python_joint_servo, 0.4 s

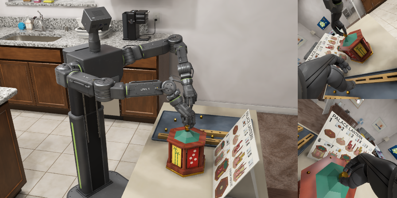R joints 90 1 -88 52 64 -62 44, 686 52 224, 2 0 -100, 98 21 2, 15, tips 15 24 105, 18 52 105, 4 52 106, -8 34 56, -18 33 50. L joints 115 62 -122 110 84 -41 21, 532 235 203, 0 0 -100, -86 50 0, 30, tips 13 -18 105, 20 -61 106, 5 -61 105, -8 -34 56, -18 -33 50. Torso joints 770. Base. Camera 1498 -970 979, -65 62 -43, 70 72 -2
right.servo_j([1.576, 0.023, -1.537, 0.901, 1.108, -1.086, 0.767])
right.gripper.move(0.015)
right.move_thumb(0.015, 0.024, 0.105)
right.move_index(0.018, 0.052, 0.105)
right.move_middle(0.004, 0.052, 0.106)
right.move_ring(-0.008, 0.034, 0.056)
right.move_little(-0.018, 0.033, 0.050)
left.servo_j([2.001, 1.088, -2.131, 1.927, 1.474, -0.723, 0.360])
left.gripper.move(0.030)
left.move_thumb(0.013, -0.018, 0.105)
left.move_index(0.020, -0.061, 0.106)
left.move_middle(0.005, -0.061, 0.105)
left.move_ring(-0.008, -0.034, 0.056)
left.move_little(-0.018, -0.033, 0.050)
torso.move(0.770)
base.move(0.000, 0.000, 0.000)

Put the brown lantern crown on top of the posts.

right.servo_j([1.566, 0.027, -1.540, 0.907, 1.100, -1.080, 0.773])
right.gripper.move(0.000)
right.move_thumb(0.015, 0.041, 0.099)
right.move_index(0.018, 0.044, 0.104)
right.move_middle(0.004, 0.043, 0.102)
right.move_ring(-0.008, 0.034, 0.055)
right.move_little(-0.017, 0.033, 0.050)
left.servo_j([2.001, 1.088, -2.131, 1.928, 1.473, -0.723, 0.361])
left.move_thumb(0.012, -0.018, 0.105)
